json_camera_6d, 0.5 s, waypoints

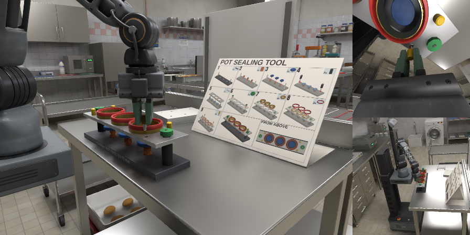R -75 1 557, 1 97 24, 100 0 -2, 13. Base. Camera 273, -1 -97 -24
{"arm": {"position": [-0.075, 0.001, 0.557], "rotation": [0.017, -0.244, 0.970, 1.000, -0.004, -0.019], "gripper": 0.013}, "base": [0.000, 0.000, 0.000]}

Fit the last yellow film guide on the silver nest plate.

{"arm": {"position": [-0.074, 0.008, 0.552], "rotation": [0.017, -0.244, 0.970, 1.000, -0.004, -0.019], "gripper": 0.008}, "base": [0.000, 0.000, 0.000]}
